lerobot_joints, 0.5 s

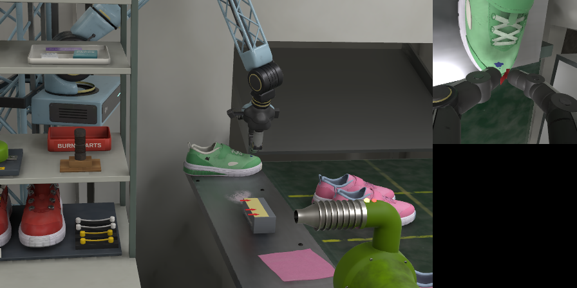R joints -19 41 -19 116 -121 -46 33, 617 164 105, -9 43 -90, -18 88 44, 7, tips 0 -16 176, 30 124 157, 0 13 178, -30 125 157. Torso joints 517. Base. Camera 610 -2107 802, -5 95 -30, 100 6 4
{"j1.pos": -19.4, "j2.pos": 41.2, "j3.pos": -18.5, "j4.pos": 115.7, "j5.pos": -121.1, "j6.pos": -46.1, "j7.pos": 33.1, "grip.pos": 4, "thumb_x.pos": 0.0, "thumb_y.pos": -16.4, "thumb_z.pos": 175.6, "index_x.pos": 30.3, "index_y.pos": 124.3, "index_z.pos": 157.4, "middle_x.pos": 0.0, "middle_y.pos": 13.5, "middle_z.pos": 178.0, "ring_x.pos": -30.3, "ring_y.pos": 124.7, "ring_z.pos": 156.6, "t1.pos": 517.3, "forward.pos": 0.0, "left.pos": 0.0, "turn_left.pos": 0.0}

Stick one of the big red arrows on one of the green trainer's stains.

{"j1.pos": -17.9, "j2.pos": 43.4, "j3.pos": -17.4, "j4.pos": 115.3, "j5.pos": -119.2, "j6.pos": -45.6, "j7.pos": 30.3, "grip.pos": 4, "thumb_x.pos": 0.0, "thumb_y.pos": -16.4, "thumb_z.pos": 175.7, "index_x.pos": 30.3, "index_y.pos": 125.7, "index_z.pos": 156.9, "middle_x.pos": 0.0, "middle_y.pos": 13.9, "middle_z.pos": 178.2, "ring_x.pos": -30.3, "ring_y.pos": 125.5, "ring_z.pos": 157.0, "t1.pos": 517.4, "forward.pos": 0.0, "left.pos": 0.0, "turn_left.pos": 0.0}
